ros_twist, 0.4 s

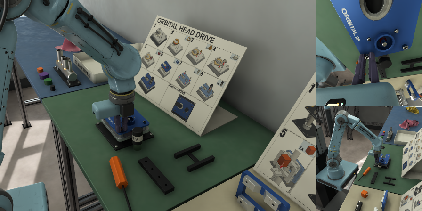R 413 176 67, 0 -1 -100, 100 9 0, 8. Base. Camera 221 -458 542, 36 77 -52, 92 -40 5

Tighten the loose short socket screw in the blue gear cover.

twist: {linear: {x: -0.004, y: -0.009, z: 0.000}, angular: {x: 0.01, y: -0.01, z: -1.82}}
gripper: {position: 0.000}
cmd_vel: {linear: {x: 0.000, y: 0.000}, angular: {z: 0.000}}
